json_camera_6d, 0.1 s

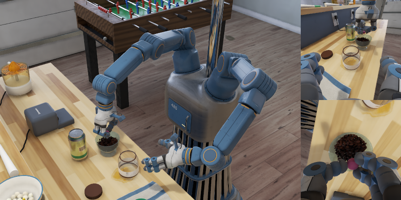R -181 128 1427, -3 85 52, -54 43 -73, 9, tips 0 -17 108, 16 15 110, -16 15 110. L 20 196 1261, -88 0 48, 42 -51 75, 110, tips 0 67 116, 15 -65 117, -15 -66 117. Camera 1012, 0 -83 -55
{"right": {"position": [-0.181, 0.128, 1.427], "rotation": [0.842, 0.301, -0.448, -0.539, 0.427, -0.726], "gripper": 0.009, "thumb": [0.000, -0.017, 0.108], "index": [0.016, 0.015, 0.110], "middle": [-0.016, 0.015, 0.110]}, "left": {"position": [0.020, 0.196, 1.261], "rotation": [-0.241, -0.861, -0.448, 0.415, -0.509, 0.754], "gripper": 0.110, "thumb": [0.000, 0.067, 0.116], "index": [0.015, -0.065, 0.117], "middle": [-0.015, -0.066, 0.117]}}

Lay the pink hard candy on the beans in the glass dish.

{"right": {"position": [-0.181, 0.132, 1.430], "rotation": [0.842, 0.299, -0.449, -0.538, 0.426, -0.727], "gripper": 0.000, "thumb": [0.000, -0.014, 0.107], "index": [0.013, 0.012, 0.108], "middle": [-0.014, 0.012, 0.108]}, "left": {"position": [0.020, 0.196, 1.261], "rotation": [-0.240, -0.861, -0.448, 0.416, -0.509, 0.754], "gripper": 0.109, "thumb": [0.000, 0.067, 0.116], "index": [0.015, -0.065, 0.118], "middle": [-0.015, -0.067, 0.117]}}
